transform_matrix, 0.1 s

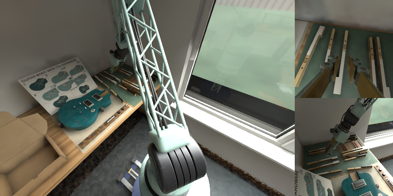R 899 -451 949, 59 -1 -81, -2 -100 0, 24. Base. Camera 29 146 1577, 42 -56 -72, -80 -60 0
matrix: 0.809 -0.020 0.588 0.899 -0.016 -1.000 -0.011 -0.451 0.588 -0.001 -0.809 0.949; gripper: 0.024
base: 0.000 0.000 0.000

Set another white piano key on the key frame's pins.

matrix: 0.801 -0.026 0.598 0.925 -0.021 -1.000 -0.016 -0.450 0.598 0.000 -0.802 0.930
